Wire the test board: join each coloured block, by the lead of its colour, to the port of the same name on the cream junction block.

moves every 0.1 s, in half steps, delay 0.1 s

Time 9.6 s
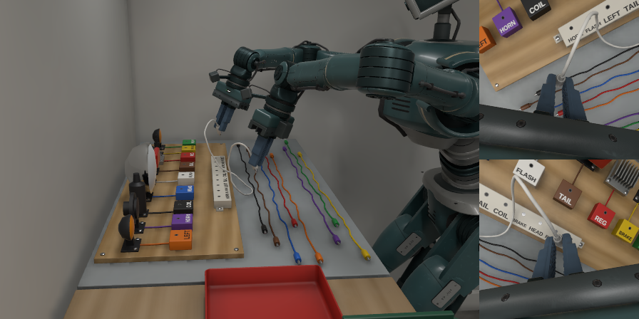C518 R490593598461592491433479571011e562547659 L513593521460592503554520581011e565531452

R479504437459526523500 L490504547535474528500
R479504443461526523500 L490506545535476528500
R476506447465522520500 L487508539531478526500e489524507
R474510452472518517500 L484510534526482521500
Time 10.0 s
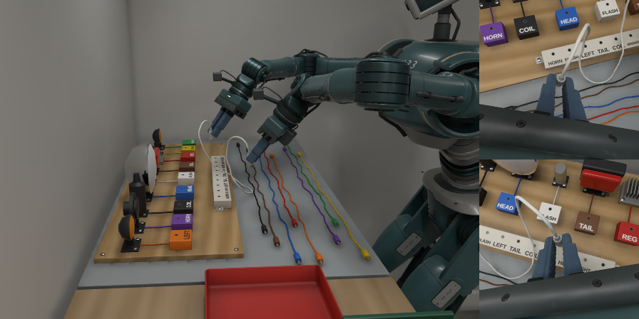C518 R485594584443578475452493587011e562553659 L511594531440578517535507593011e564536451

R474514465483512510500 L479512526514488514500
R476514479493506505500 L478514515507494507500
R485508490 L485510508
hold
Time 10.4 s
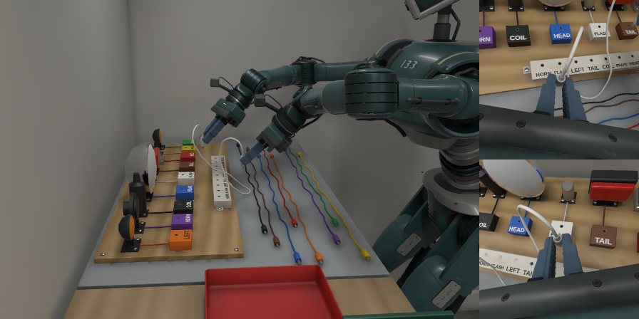C518 R480597578435571471459500591011e559559655 L507597536432571519527500596011e561541454

hold
hold
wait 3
R479500491 L477500507
R458502483 L452502514
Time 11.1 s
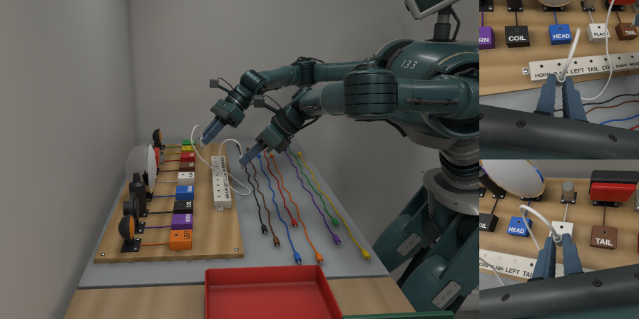C518 R480597578435571471459500591011e559559655 L507597537432571519527500596011e560541455

R450514478 L443514519
R454526478 L447526518e480508530
R464542483 L460538513
R475552491 L473548509
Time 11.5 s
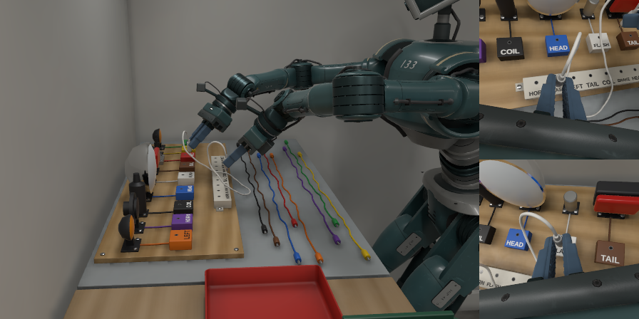C518 R470600573436571471459500591011e555560646 L495600540432571519527500596011e556543461

R486550496 L485548506
R494540497e499512492 L494538503
R500530500 L500528500
R500520500 L500520500
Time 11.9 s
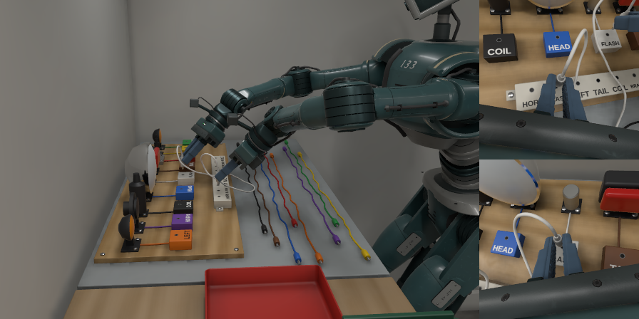C518 R466611572435571471459500591011e554565642 L491610542432571519527500596011e554549464

R500516500 L500516500
R500514500 L500514500
R500516500500500498500 L502514500500500498500
R500522500 L500520500
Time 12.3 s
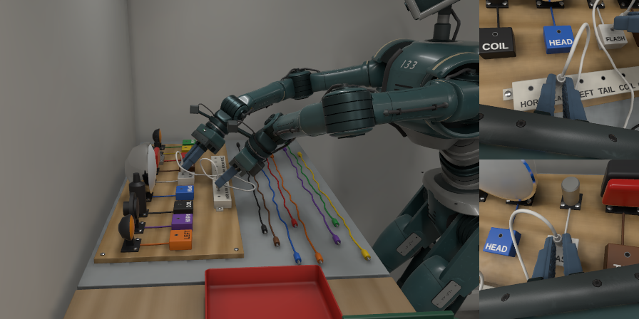C518 R466614572435570471459500591011e554566641 L491613542432570519527500596011e554551465

R500528500500500496500 L500526500498500496500
R500534500503500494500 L500530500499500494500
R500540500503500492500 L500538500e495504511
R500546500 L500544500499500492500e495506511
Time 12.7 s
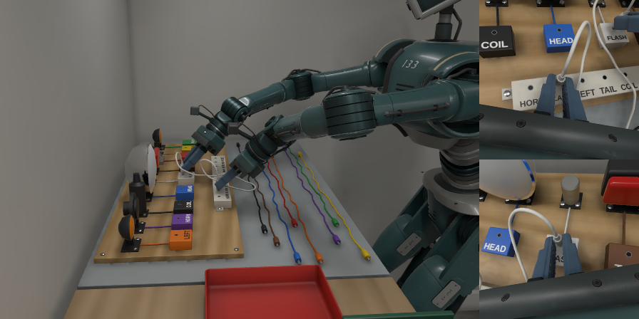C518 R466615572435570471459500591011e554567640 L491614542431570519527500596011e554553465

Le497508506
R502544500503500490500
hold
hold
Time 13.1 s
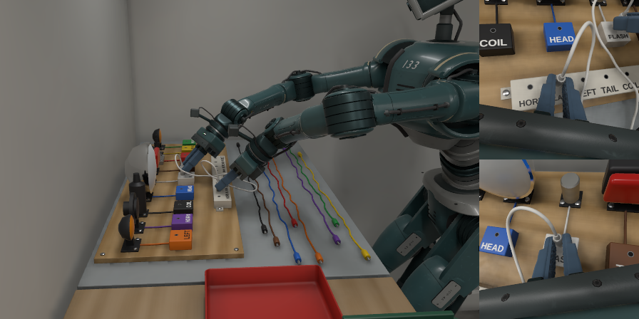C518 R466616572435570471459500591011e554568640 L491615542431570519527500596011e553552466

hold
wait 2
R500524500503500492500
R500512500501500494500
R500506500500500496500
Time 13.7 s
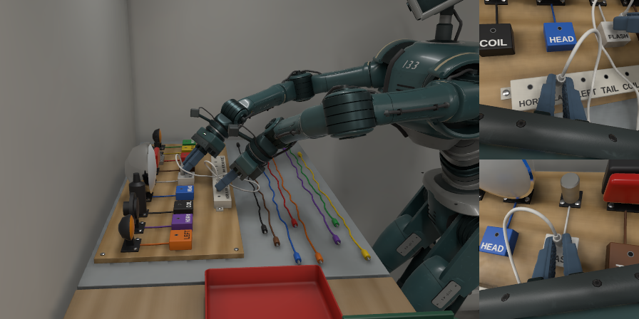C518 R466616572435570471459499591011e554568640 L491615542431570519527500596011e553552466

R500500500500500498510
R500500500500500498506 L500536498
hold
hold
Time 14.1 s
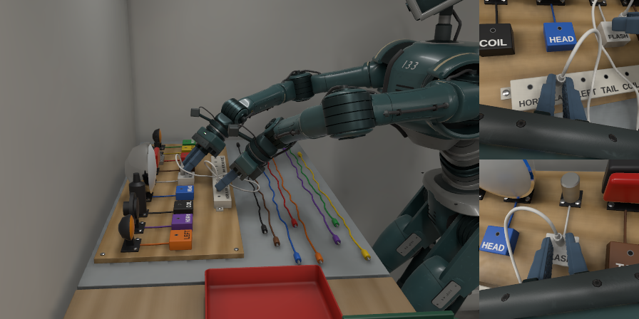C518 R466616572435570471459500591017e554568641 L491615542431570519527500596011e553552465

R496502500
R496500500
R496496500
hold
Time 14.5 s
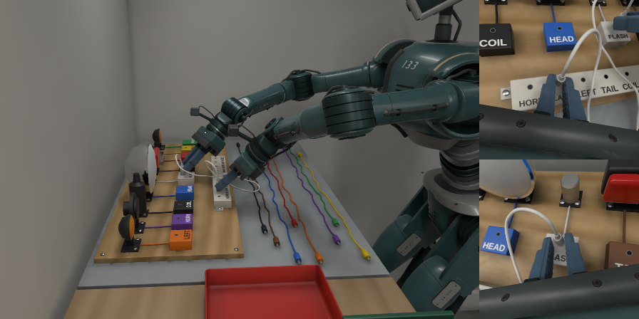C518 R466615572435570471459500591017e554568641 L491615542431570519527500596011e553552465

hold
R498506500500500498483
hold
R496504500
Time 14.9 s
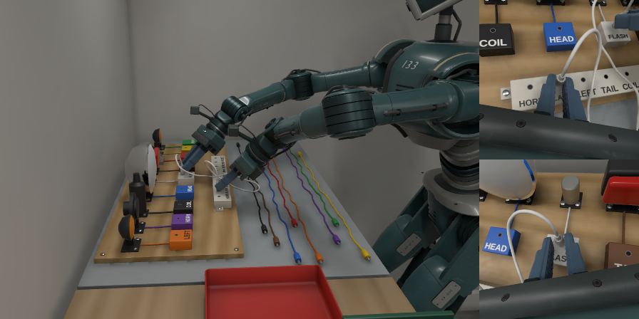C518 R466615572435571471459500591013e554567641 L491615542431570519527500596011e553552465

hold
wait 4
R494506499
R492508499
hold
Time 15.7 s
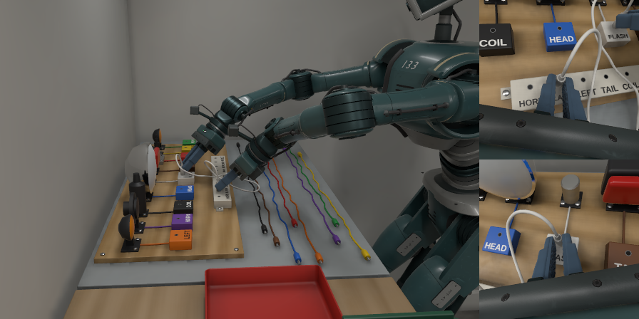C518 R466615572436571471459500591011e554567641 L491615542431570519527500596011e553552465

hold
R494514499
R494520499
R494528499502500496500
R494538499
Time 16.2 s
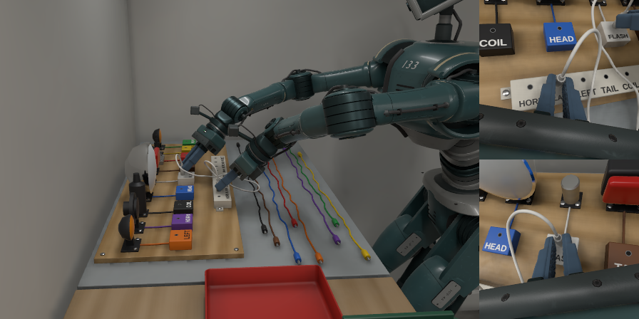C518 R466615572435570471459500591011e554567641 L491615542431570519527500596011e553552465

R494546499503500494500
R494552499503500492500
R496554500
hold
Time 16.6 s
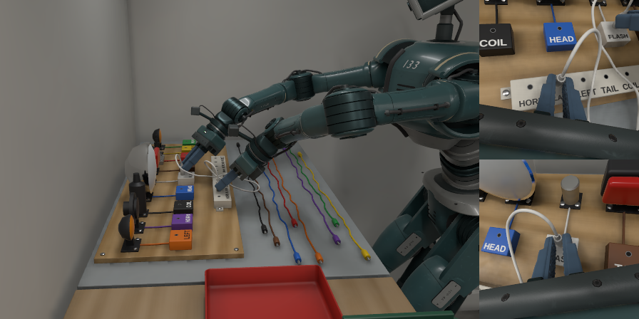C518 R466615572434570471459499591011e554568640 L491615542431570519527500596011e553552466

hold
R496552500503500488500
R496554500 L500536500497500490500
hold
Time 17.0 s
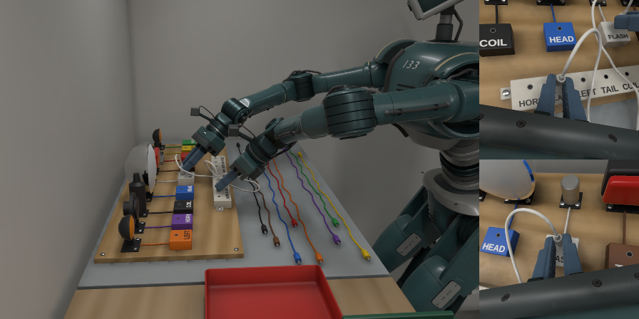C518 R466616572434570471459500591011e554568640 L491615542431570519527500596011e553552466

R498552500
hold
hold
R498534500503500492500 L500522498499502492500
R498518500503500494500 L500510498501502494500
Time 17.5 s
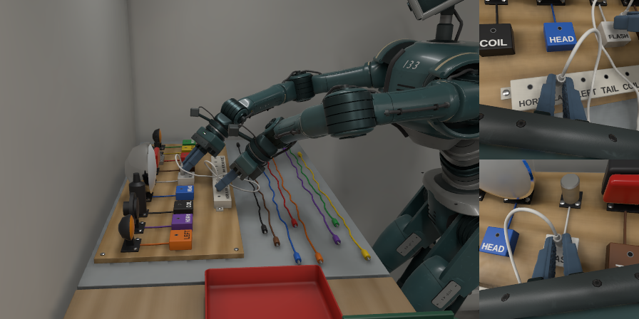C518 R466616572435570471459500591011e554568640 L491615542431570519527500596011e553552466

R498508500500500496500 L500504500500500496500
R496502500500500498500 L500498500
R496500500500500500500 L500496500
L500496500500500500500
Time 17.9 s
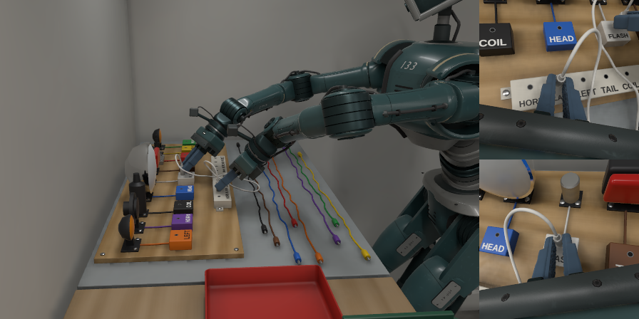C518 R466616572436571471459500591011e554568641 L491615542432571520527500596011e554552465

hold
hold
R498500500500500502510 L500496498500500502510
hold
hold
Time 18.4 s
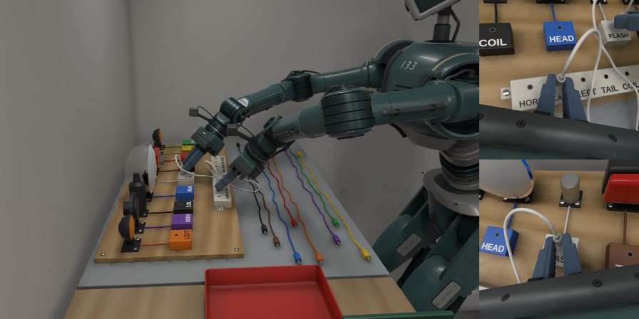C518 R465616572436571471459500591014e554568641 L491615542432571519527500596012e554552465

L502504500
R503494504 L504494498
R511474509 L513474495
R521452523504498498500e506468531 L522452489497502496500
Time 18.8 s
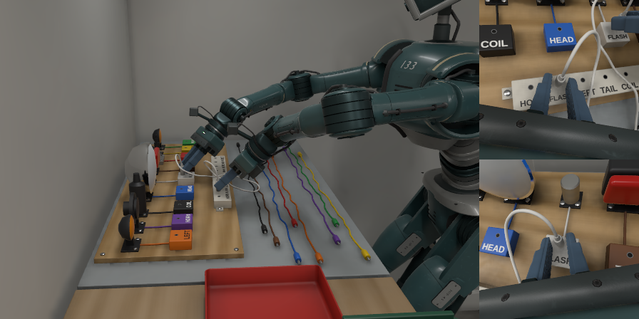C518 R466615572435571471459500591021e554568641 L491614541432571519527500596021e554551465

R531438542509494493500e513452546 L531434480489508491500
R539438559518486488500 L533434474480514483500
R542446572530478482500 L532448472471520476500
R541458580539474477500 L530460471465526472500
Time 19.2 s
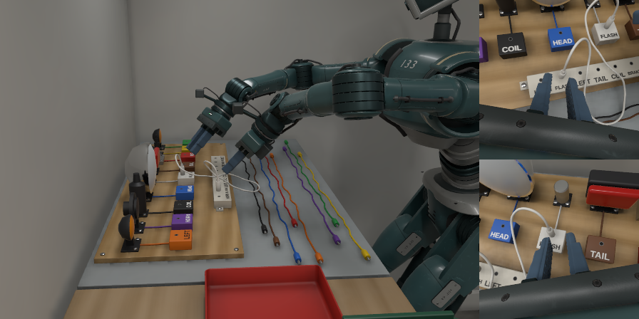C518 R472603581440575473454495589021e557559650 L498601537438576517533506594021e557540460

R540470583541474475500 L528470471465526470500
R539476589541474475500 L526476469465526470500
R539482593541472475500 L526482469463528469500
R540488598542472473500 L526488469463528469500
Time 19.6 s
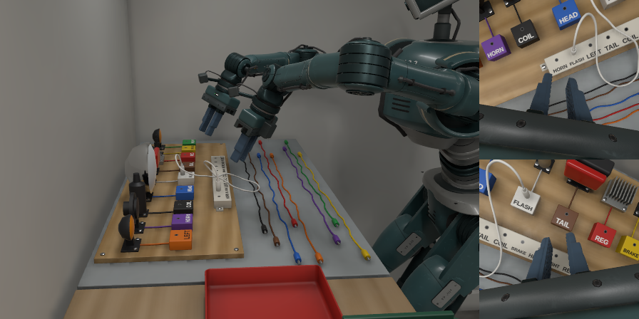C518 R481595599458590488436480574021e560548656 L504593531459591505553520582021e558530462

R540494600542474473500 L524492467463526469500
R538498599541474475500 L524498465465526470500
R536502599541472475500 L522502466465526470500
R536506599541472477500 L520506468463526471500
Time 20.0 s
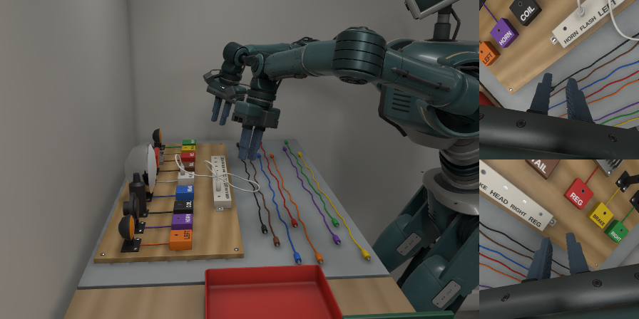C518 R490593621476597511418474551021e563543660 L510591523480597485574525562021e557526467

R535510597541474477500 L520510470463526471500
R533514591541474475497 L520514470465526472497
R528518584541474475500 L518518470465526472500
R527522578541474477500e507492507 L515522474465526472500
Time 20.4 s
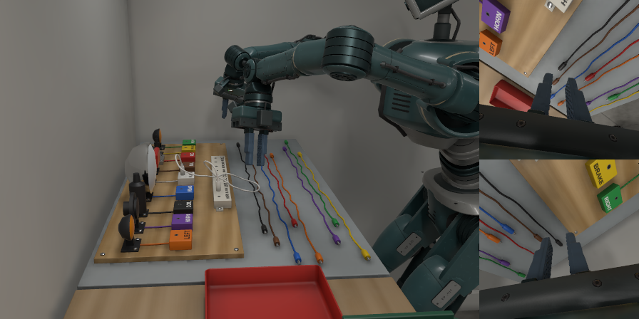C518 R498595642489592537405479524021e566542664 L514593516496592461590521539018e554526475

R524526569541474477500e505496505 L513524477465526470500
R521528561539476479500 L511528479467524472500
R518534553532478482500 L510532483470520478500
R513536540522484487500 L508534487480516483500
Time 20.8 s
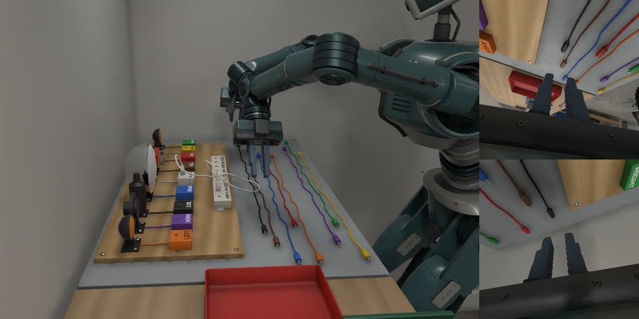C518 R503601658494578562400493499018e567542665 L517599511505578438598507517018e550530485

R509536525513492494500 L505536493489508491500
R505528511506498497500 L502528496
L500514498498502500500
hold
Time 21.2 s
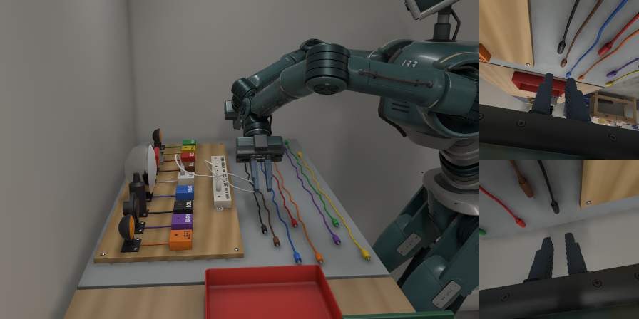C518 R505608664494570571400500491018e567545666 L518606509507571430600500509018e548535489

hold
hold
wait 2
R502498500
R502496500
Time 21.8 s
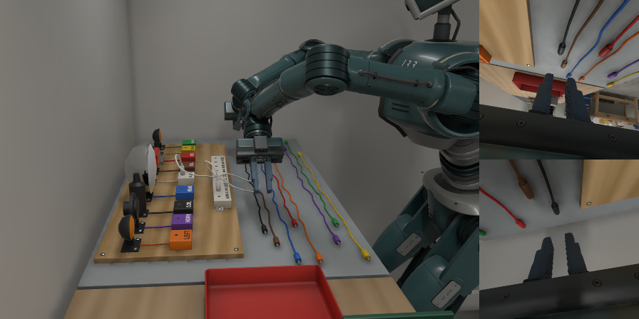C518 R505608664494571571400500491018e567545666 L518606509506570429600500508018e548535489

R502498500
hold
hold
R500502502 L500502498
R498514516 L500514486e501500494
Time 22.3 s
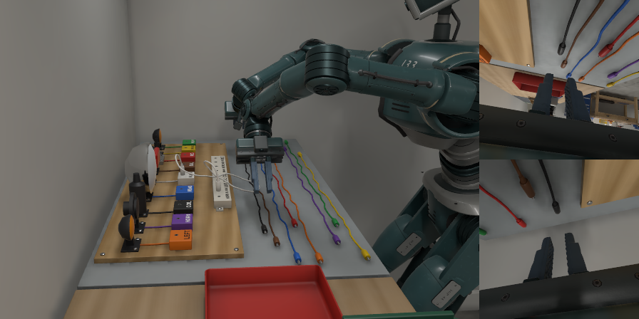C518 R506608664494571571400500491018e568544666 L518606509506571429600500508018e548535489

R497528528 L500528470
R496542534 L500540464
R496550534 L500550464
R497550528 L501550472
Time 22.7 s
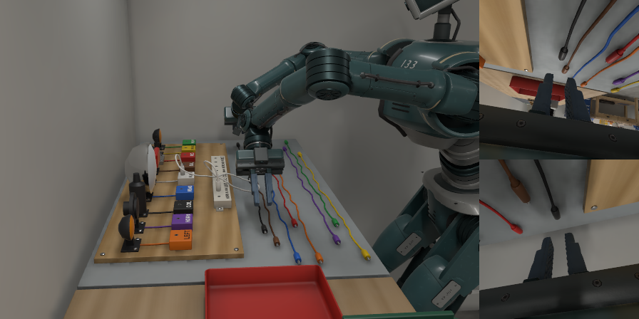C518 R505615670494571571400500491018e568547667 L518613503506571429600500508018e548537486

R498544516 L500544482
R499534508 L501534492
R500522504 L500524498
R500512500 L498512500
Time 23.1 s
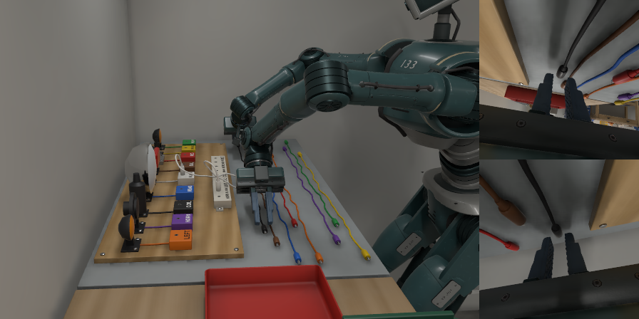C518 R504624674494571571400500492018e568551666 L518622499506570429600500508018e547542485

R500506498 L496506500
R500504498 L498504500
R500506500 L500506502
R500510500 L500510502
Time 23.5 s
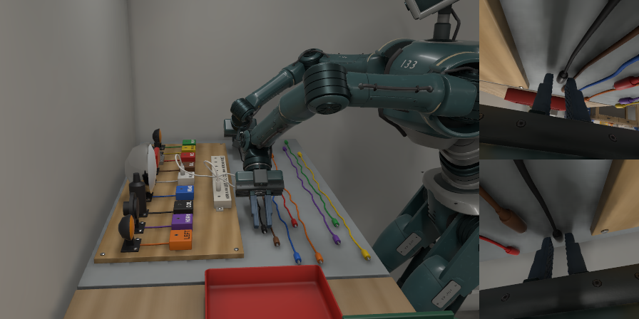C518 R504625673494571571400500491018e567552666 L518623499506570429600500508018e547544485

R500514500 L500512500
hold
L500506498
hold
hold
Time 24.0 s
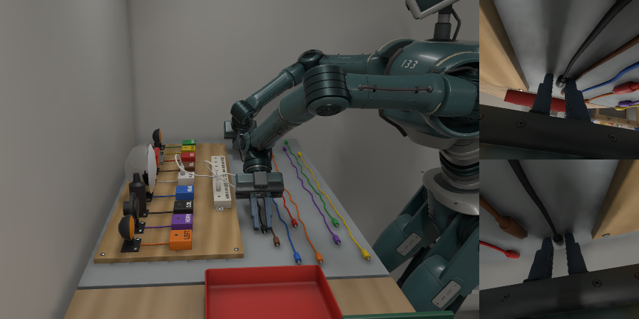C518 R504626673494570571400500491018e567553666 L518625499506570429600500508018e547545486

R500504502 L502504500
R500502502498500500482 L504502500502500500482
L506502501
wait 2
R500498500 L500498500
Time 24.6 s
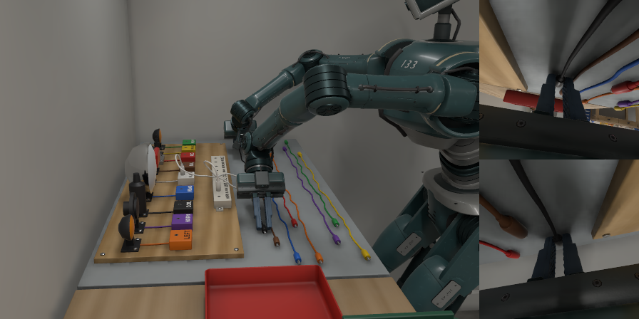C518 R505626673494571570400500491011e567553666 L518625499506571430600500508012e547544485

R500482496 L498480502
R501460488498500502500 L495458505502498502500
R504438470491506507500 L493436511509492507500
R504426452483514510500 L488424515516486514500
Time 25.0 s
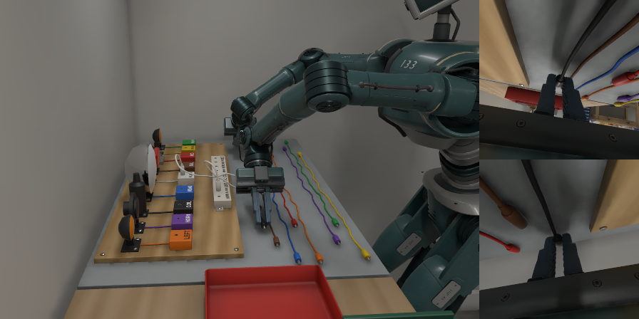C518 R505622672493571570400499491011e568551667 L518620500506571430600501509011e548542484

R506430438472520515500 L484430516525478523500
R506442430463524522500 L482444516531474528500
R507454424461526523500 L480452516533472530500
R506460416459526523500 L476458515535472530500
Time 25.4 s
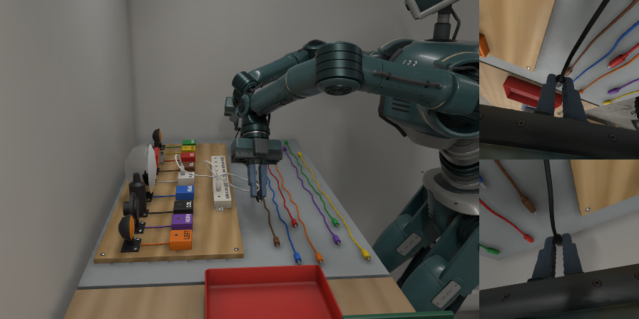C518 R506607659493583555401487507011e571545670 L515605503502584445596514525011e552532476

R507466412459526521500 L474466515535472530500e525478457
R505470408461526521500 L474472515533472530500
R506474402461526523500e504492502 L472476517533472530500
R506480400459526523500 L470480516535472530500
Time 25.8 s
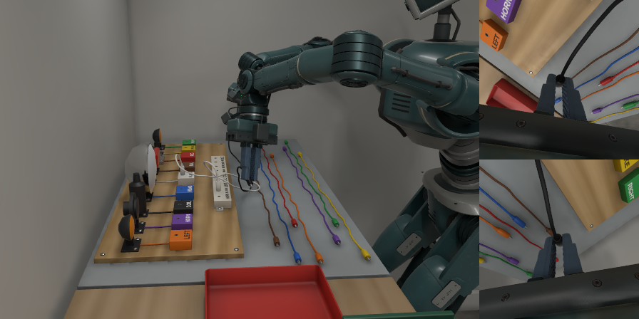C518 R507599640486594530408476532011e573544671 L509597507491594468583525550011e557527466

R504484400459526523500 L468484514534474532500
R504488400459526523500 L468488514532474532500
R502490400459526523500 L468492514533472530500
R502496403461526523500 L468496514535472530500
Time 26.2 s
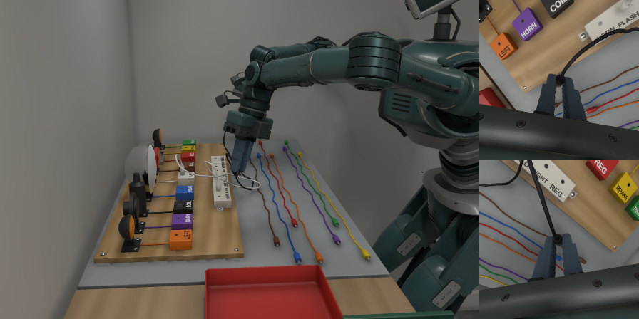C518 R508595617472596504422474558011e573544672 L502593510472595489563527573011e562528457

R499498407461526523500 L466498514535474530500
R497500411459528523500e493516495 L466500512533474530500
R496504419459528523500 L469504510533472530500
R495506427461526523500 L469506510533472530500
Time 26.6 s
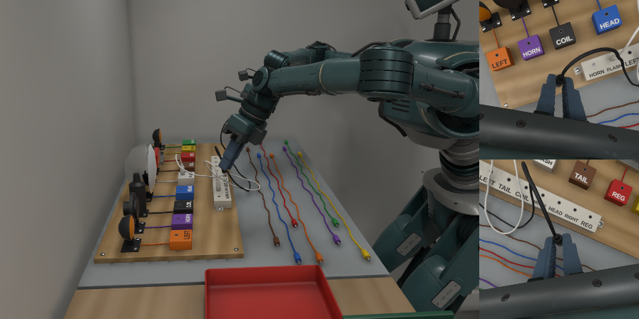C518 R508594596454587484441483579011e572548670 L495593513451587505541517590011e565533451

R492508433465522520500 L469508510529476528500
R487510438472518517500 L467510508525480523500
R483512454483512510500 L467514504516488514500
R481514472491504505500 L470514500507494507500e488506513
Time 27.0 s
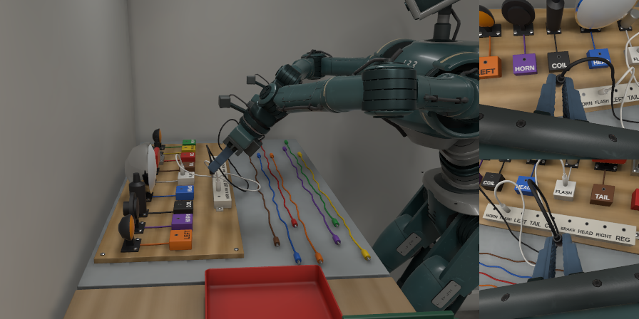C518 R506596581438573472457497590011e568555666 L488594516433573513521502598011e566539448

R487510488 L482508502e491500511
R496504498
L500500498
hold
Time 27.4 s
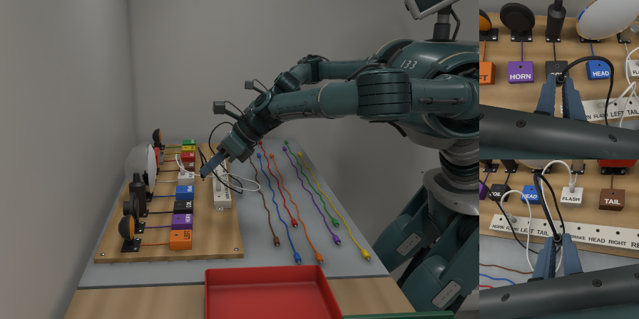C518 R504598577435570471459500591011e566558664 L484596516430570513519500598011e564541449

hold
hold
hold
R477500489
R453502476
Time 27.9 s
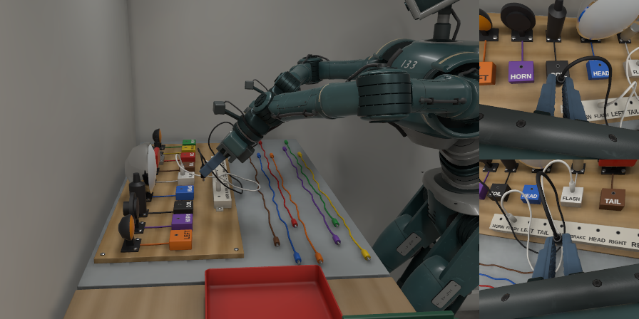C518 R504598577436571471459500591011e566558664 L484596516430571513519500598011e565541449

R445512469e471500460
R449524472e473506458
R460538479e482520468
R473550487e491526479
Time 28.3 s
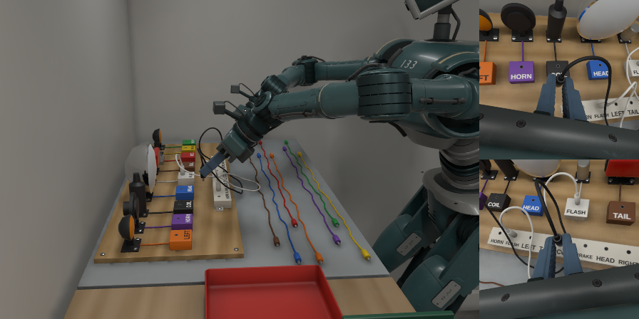C518 R493601571436571471459500591011e560558656 L484596516430571513519500598011e565540449

R487550494e496526485
R494544497e499522492
R498534500
R500524500
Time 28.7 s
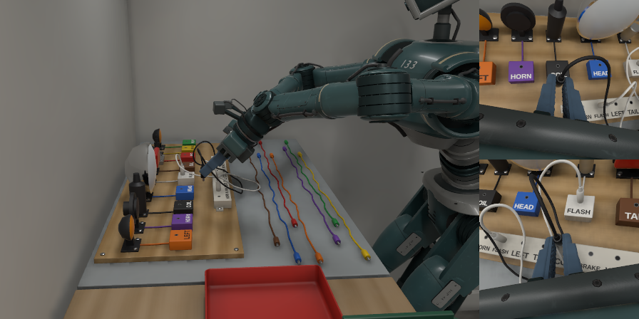C518 R489611569435571471459500591011e558564652 L484596516430571513519500598011e565541449

R500512500
hold
hold
R500500504 L477500503
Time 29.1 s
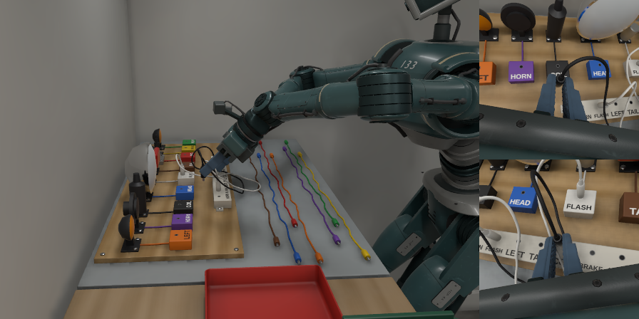C518 R489614569435570471459500591011e559565652 L484596516430571513519500598011e565541449

R497498508 L453502508
R492498515 L446514512
R490498517 L450526510
R495498511 L461540507
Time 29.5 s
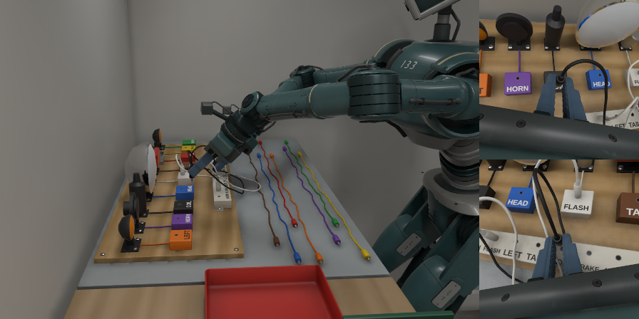C518 R488614571436571471459500591011e559565653 L476597517431571513519500598011e561542454

R500498504 L473550505e483524522
R508496497 L486548502e488520517
R517496494 L494538501e490516513
R513498495 L500528502
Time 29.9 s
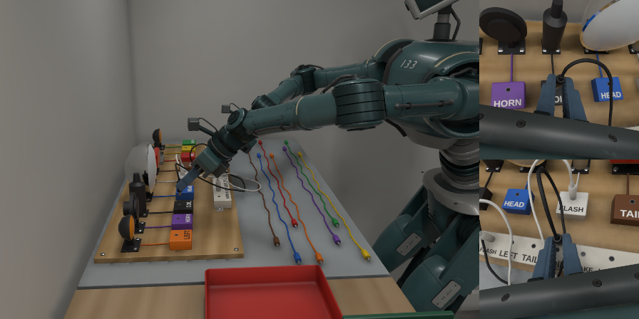C518 R488614572436571471459500591011e560565654 L469607518431571513519500598011e557547459

R507502495 L502522500
R504508497 L500518500
R502512498 L500512500
R500516500500500498500 L502514500500500498500
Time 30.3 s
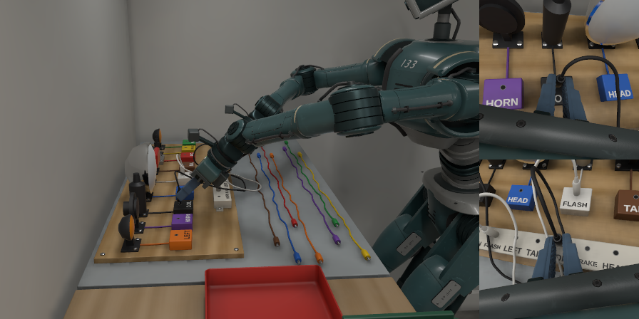C518 R490614571435571471459500591011e560565654 L469612519430570513519500598011e556550460

R500520500 L500522498498500496500
R500524500502500496500 L500526498
R500530500503500494500 L500532498499500494500
R500536500 L500538498
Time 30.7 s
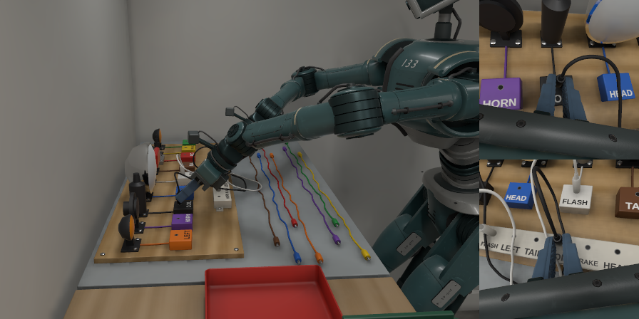C518 R490616571435570471459500591011e560566653 L469614519430570514519500598011e556551461

R500538500503500492500 L500538498
R500536500 L500538498499500492500
hold
hold
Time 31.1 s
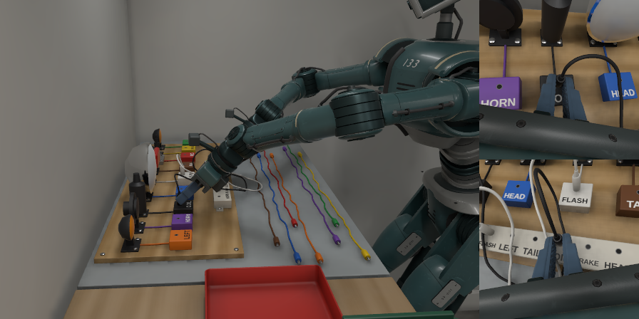C518 R490617571435570471459500591011e560567653 L469615519430570514519500598011e556552461

R500524500501500494500 L500524498499500494500
R500510500500500496500 L500512498498500496500
R500504500 L500504498
R500498500500500498500 L500498498500498498500
